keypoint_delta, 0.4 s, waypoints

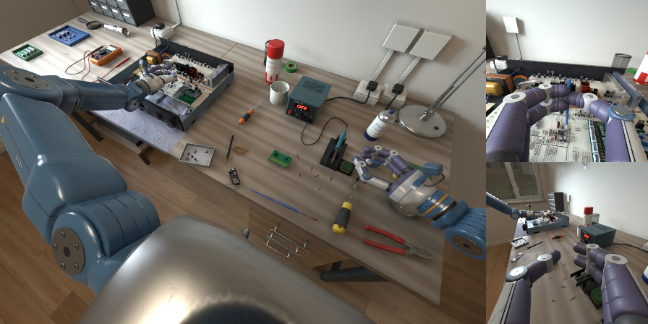R 298 427 268, -56 17 81, 83 0 56, 19, tips 0 -18 145, 12 17 147, -12 18 147. L -299 502 740, 43 17 89, 90 0 -44, 0, tips 0 9 131, 12 -6 131, -12 -6 131. Camera 607, -1 86 52, 100 1 0

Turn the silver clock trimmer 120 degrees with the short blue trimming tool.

R500500500496500498503500503t500499500i500501499m500501500 L516502495464499517462499510t500478478i500514492m500514492
